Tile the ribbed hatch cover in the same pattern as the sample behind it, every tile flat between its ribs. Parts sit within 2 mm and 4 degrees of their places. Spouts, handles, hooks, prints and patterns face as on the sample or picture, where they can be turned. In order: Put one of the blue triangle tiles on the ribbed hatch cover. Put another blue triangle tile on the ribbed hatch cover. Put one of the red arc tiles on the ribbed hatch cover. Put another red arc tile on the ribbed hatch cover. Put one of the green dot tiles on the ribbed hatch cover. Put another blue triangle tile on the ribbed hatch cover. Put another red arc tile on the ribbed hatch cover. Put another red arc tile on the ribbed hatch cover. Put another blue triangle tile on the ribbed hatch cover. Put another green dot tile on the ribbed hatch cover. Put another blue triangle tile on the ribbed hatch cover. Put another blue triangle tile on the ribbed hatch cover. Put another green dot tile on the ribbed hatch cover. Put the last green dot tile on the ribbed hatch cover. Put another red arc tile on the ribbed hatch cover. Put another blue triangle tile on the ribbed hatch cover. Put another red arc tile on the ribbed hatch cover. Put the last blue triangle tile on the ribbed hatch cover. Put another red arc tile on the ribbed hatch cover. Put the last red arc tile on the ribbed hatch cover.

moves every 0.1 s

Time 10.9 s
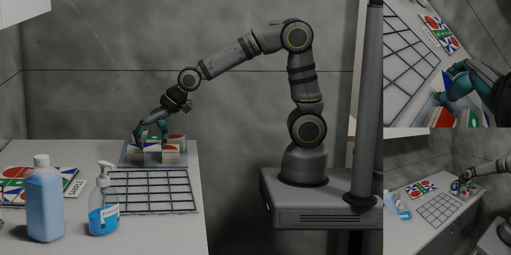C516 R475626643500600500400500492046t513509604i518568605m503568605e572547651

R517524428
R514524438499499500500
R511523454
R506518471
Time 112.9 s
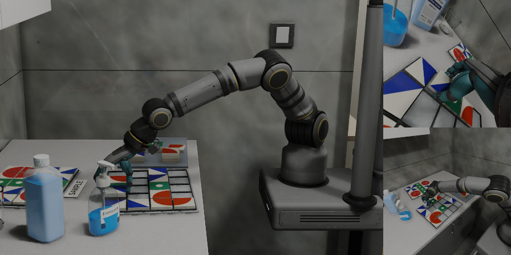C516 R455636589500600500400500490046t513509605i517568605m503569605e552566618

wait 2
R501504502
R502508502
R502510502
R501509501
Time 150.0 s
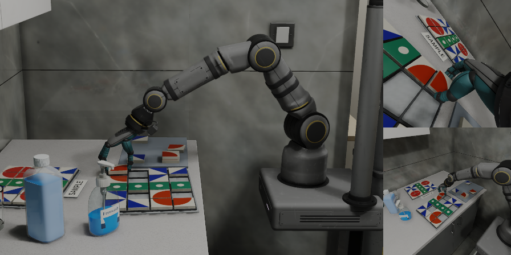C516 R451636630500600500401500490046t513509605i518568605m503568605e549558641

R501510501
R500507500
hold
hold
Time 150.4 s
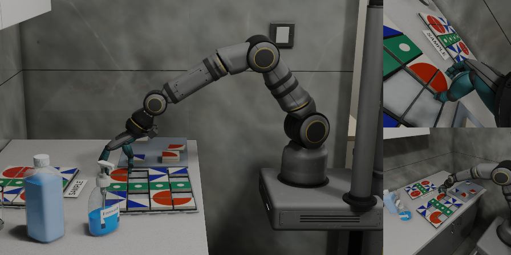C516 R451639630500600500400500490046t513509605i518568605m503568605e548558641

hold
Rt501509500i499495500m501497500
Rt500503500i500498500m500499500
Rt500499500i500501500m500501500
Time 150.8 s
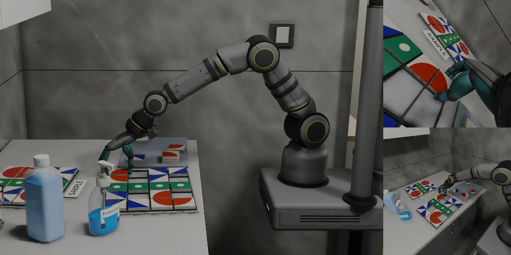C516 R451639630500600500400500490048t513508605i518568605m503569605e548558641

Rt500499500i500501500m500501500
Rt500498500i500502500m500502500
Rt500498500i500503500m500503500
Rt500495500i500506500m500506500
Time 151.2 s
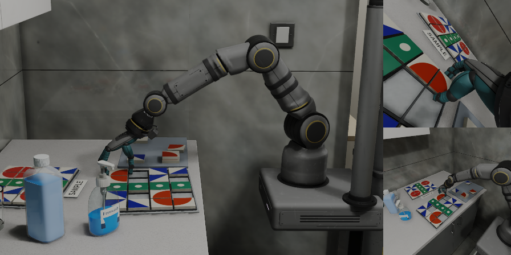C516 R452639630500600500400500490053t513506605i518571605m503571605e548559641

Rt500497500i500506500
Ri500503500
hold
R500498501
R500490503
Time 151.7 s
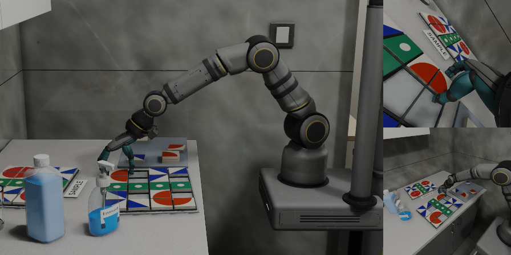C516 R452639630500600500400500490060t513503605i518576605m503576605e548559641

R501481506
R502476518
R503476531500501500500
R505481549
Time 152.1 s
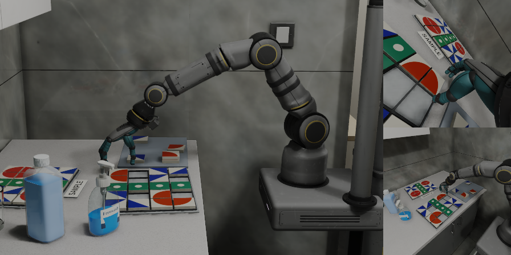C516 R452633635500600500400500490060t513503605i518576605m503576605e550557643

R506487562500502500500
R507492572500502500500
R508496576500502500500
R508498578500502500500
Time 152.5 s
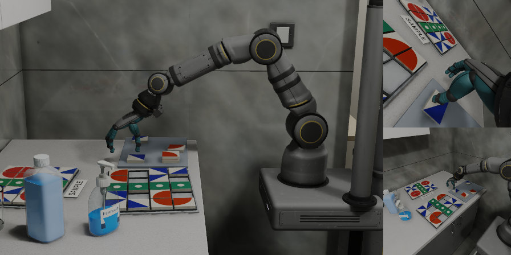C516 R454631656500600500400500492060t513503605i518576605m503576605e552555651

R508499578500502500500
R508499579500502500500
R508500579500502500500
R509502579500502500500
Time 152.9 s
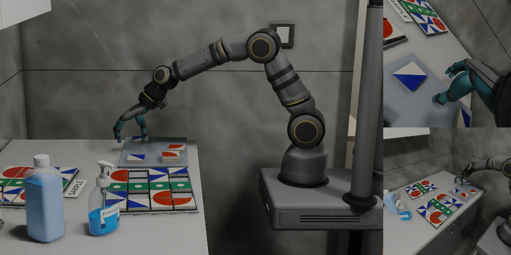C516 R456630679500600500400500494060t513503605i518576605m503576605e552555659

R508505578500502500500
R508507576500502500500
R508509571500502500500
R506509556
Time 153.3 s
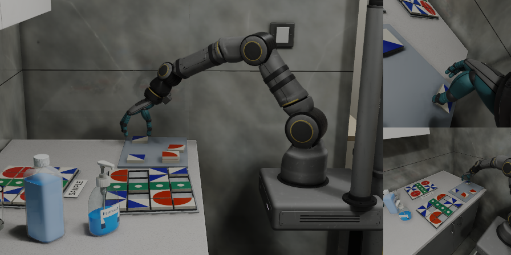C516 R458632699500600500400500496060t513503605i518576605m503576605e549559668

R505509539
R502506522
hold
hold
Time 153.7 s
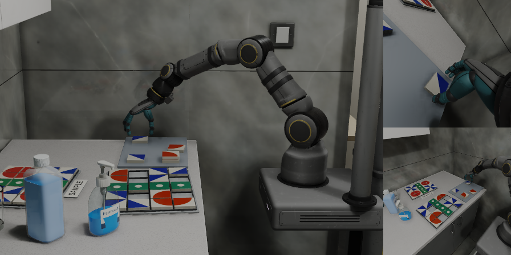C516 R460634709500600500400500497060t513503605i518576605m503576605e548562673

hold
R500500500
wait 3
R500507500500501500500
R500513500
R500516500
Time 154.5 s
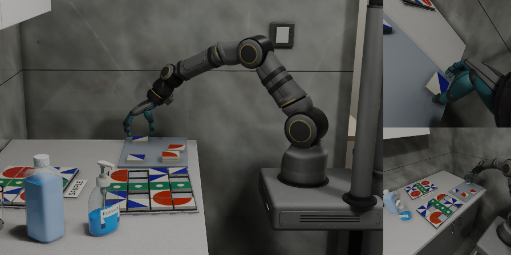C516 R460635709500600500400500497060t513503605i518576605m503576605e548562673

R500513500
R500508500
hold
hold
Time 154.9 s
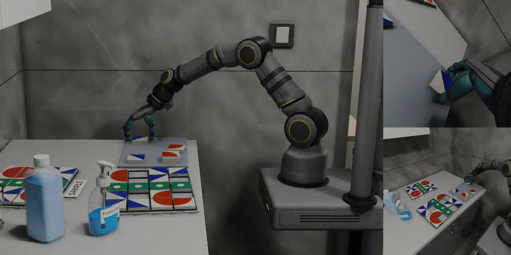C516 R460639709500600500400500498060t513503605i518576605m503576605e547563674

hold
hold
Rt500504500i500495500m500495500
Rt500509500
Rt500503500i500495500m500495500
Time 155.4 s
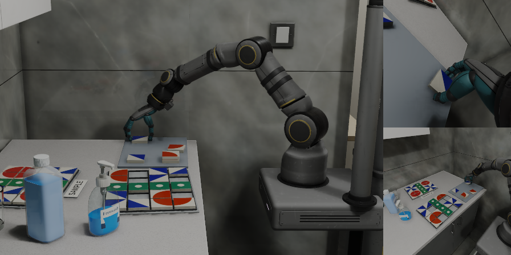C516 R460639709500600500400500498052t513507605i518572605m503572605e547563674

Rt500503500i500495500m500495500
Rt500499500i500499500m501500500
Rt500504500i500498500m501500500
Rt501509499i500496500m500499500
Rt501511499i499495500m500497500
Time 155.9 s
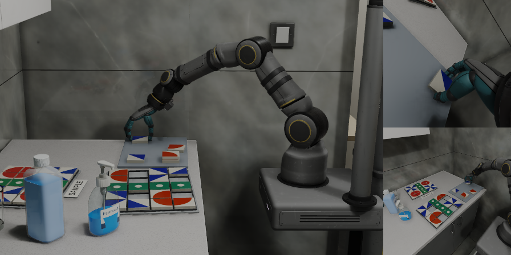C516 R460639709500600500400500498049t513509605i518569605m504570605e547563674

R501494498500498500500i499494499
R503483493500496500500t500510499i500491499m500494499
R507474482500490500500e510487489
R513470465500482500500t500511499e517483486
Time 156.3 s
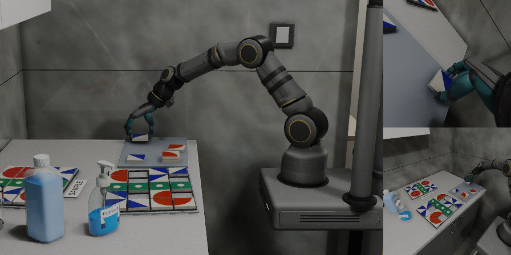C516 R460637708500600500400500495047t513510605i518569605m504569605e548561673

R519473450500473500500e521480484
R523478438500467500500
R526485432500463500500
R527491428500462500500
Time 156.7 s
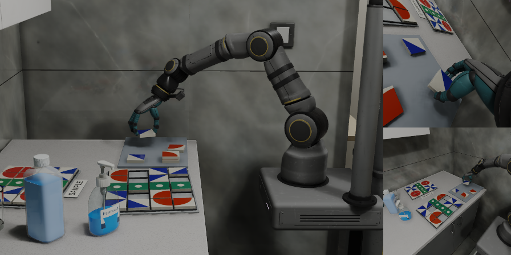C516 R466629692500600501406500466047t513510605i518569605m504569605e555556668

R528496427499461500500
R528498426499461499500
R529499427499461499500
R529500427500461499500
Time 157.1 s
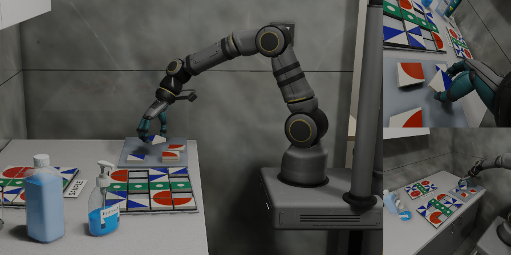C516 R475628670500600500427500432047t513510605i518569605m504569605e560552664

R529501427500461500500
R528502427500460500500
R528505427499460500500
R528508427499461499500
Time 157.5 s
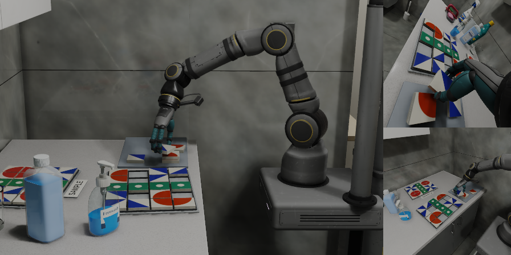C516 R483628648499600501460500409047t513510605i518568605m504569605e562551660

R527512429499462499500
R527515432500463499500
R523516442500469500500
R517515457500476500500
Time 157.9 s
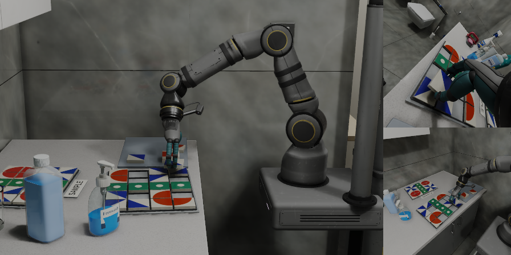C516 R490632630500600500493500400046t513510605i518568605m504569605e559551657

R511512473499485500500
hold
R502504494
hold
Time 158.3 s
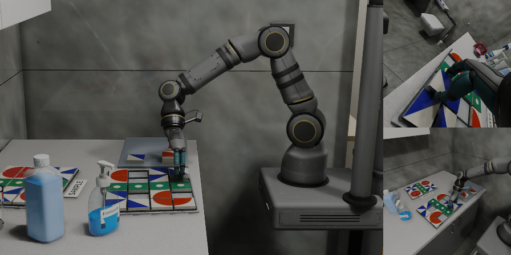C516 R494635621500600500510500400046t513510605i518568605m504569605e557552656

hold
hold
hold
R500502501
R501504501
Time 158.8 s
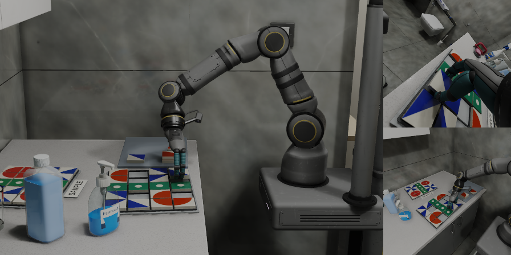C516 R494636620500600500510500401046t513510605i518568605m504569605e557552656

R501506501
R501506501
R500504501
hold
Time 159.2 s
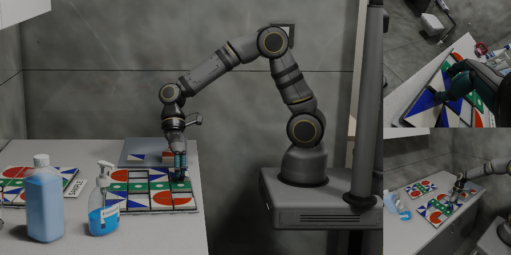C516 R494637620500600500510500400046t513510605i518568605m504569605e556553657

hold
Rt500508500i499495500m500497500
Rt500503500i500498500m500499500
Rt500499500i500501500m500501500
Rt500499500i500501500
Rt500498500i500502500m500502500
Rt500498500i500503500m500503500
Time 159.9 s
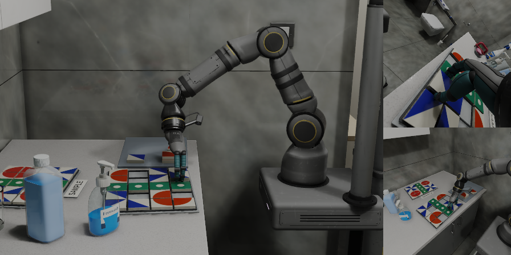C516 R494637620500600500510500400050t512508605i518570605m504570605e556553657

Rt500495500i500506500m500506500
Rt500494500i500506500m500506500
Rt500494500m500506500
Ri500501500
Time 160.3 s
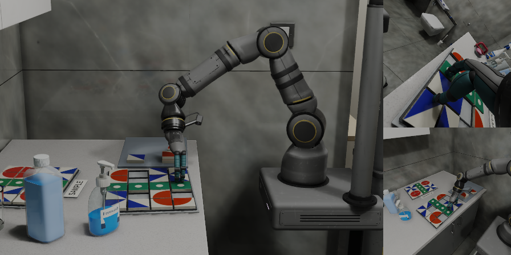C516 R494637620500600500510500400060t512503605i518576605m504576605e556553657

Rt500497499i500499500
hold
Rt501500500
Rt500502500m500501501
hold
Rt500502500
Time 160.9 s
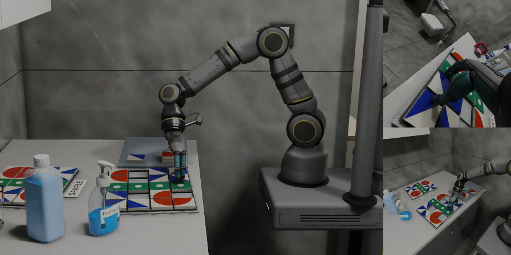C516 R494637620500600499510499400061t513503604i518576605m504577605e556553657

hold
R500499500
R500490503m499500501
R499481507
R496474519501501500500m500499500
R494474532501502500500m500498499
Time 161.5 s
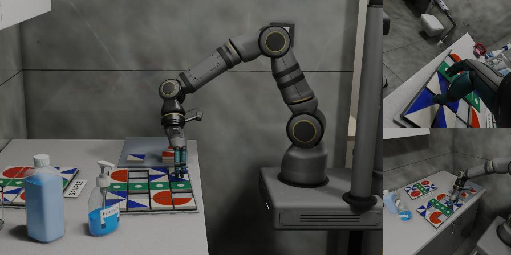C516 R494633622500600500510500400061t513503604i518576605m503577606e558552656

R491480547500503500500
R489486559500504500500
R488493566500504500500
R487499570500504500500
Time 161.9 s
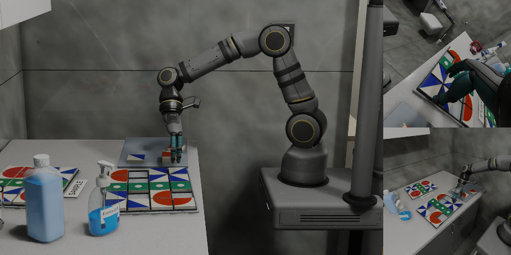C516 R491628637500600500506500400060t513503604i518576605m503575605e559552659

R488505569500504499500
R489508565500504499500
R491510552
R494510537
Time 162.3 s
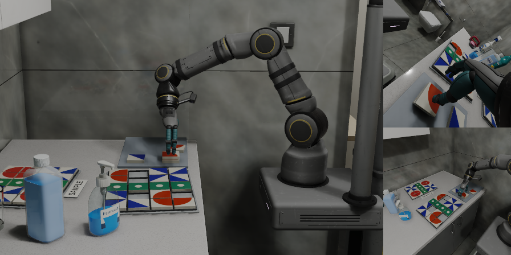C516 R488629655500600499503499400060t513503604i518576605m503575605e554555666

hold
R498504510
hold
hold
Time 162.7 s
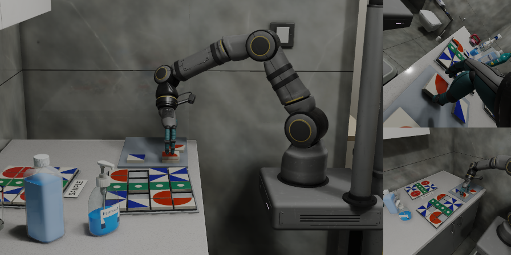C516 R487632662501600500502500400060t513503604i518575605m503575605e553556668

hold
R500500500
R500501500
R500507500500499500500
R500513501500498500500
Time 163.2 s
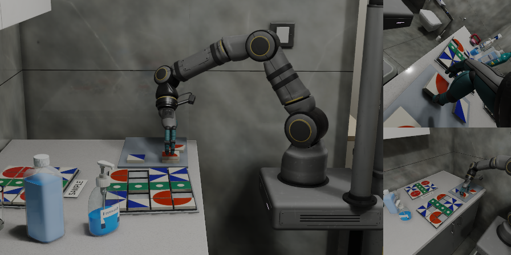C516 R487632662500600500502500400060t513503604i518575605m503575605e553557668

R500515501
R500513501500498500500
hold
hold
